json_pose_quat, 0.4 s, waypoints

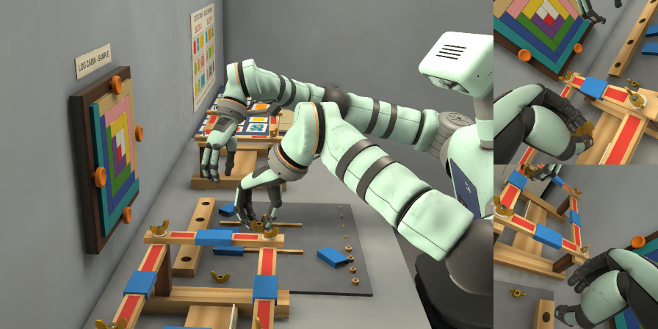R 652 45 224, 0 0 -100, 53 85 0, 28, tips 13 19 104, 17 60 105, 3 60 105. L 566 264 222, 0 0 -100, -94 35 0, 9, tips 13 -27 104, 18 -49 105, 3 -48 105. Base. Camera 528 1116 625, 6 -94 -33, -100 -7 0
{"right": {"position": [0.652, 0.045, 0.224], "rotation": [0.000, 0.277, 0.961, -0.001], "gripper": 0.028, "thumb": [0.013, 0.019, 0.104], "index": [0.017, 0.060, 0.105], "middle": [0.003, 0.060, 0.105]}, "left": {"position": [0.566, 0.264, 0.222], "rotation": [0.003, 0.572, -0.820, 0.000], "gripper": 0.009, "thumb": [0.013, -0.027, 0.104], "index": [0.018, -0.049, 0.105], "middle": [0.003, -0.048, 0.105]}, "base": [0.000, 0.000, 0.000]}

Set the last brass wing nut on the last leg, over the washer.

{"right": {"position": [0.651, 0.043, 0.225], "rotation": [0.000, 0.277, 0.961, 0.000], "gripper": 0.029, "thumb": [0.013, 0.019, 0.105], "index": [0.017, 0.059, 0.105], "middle": [0.003, 0.059, 0.105]}, "left": {"position": [0.565, 0.264, 0.223], "rotation": [0.002, 0.572, -0.820, -0.001], "gripper": 0.000, "thumb": [0.014, -0.034, 0.101], "index": [0.017, -0.044, 0.103], "middle": [0.003, -0.045, 0.103]}, "base": [-0.001, 0.053, 0.000]}
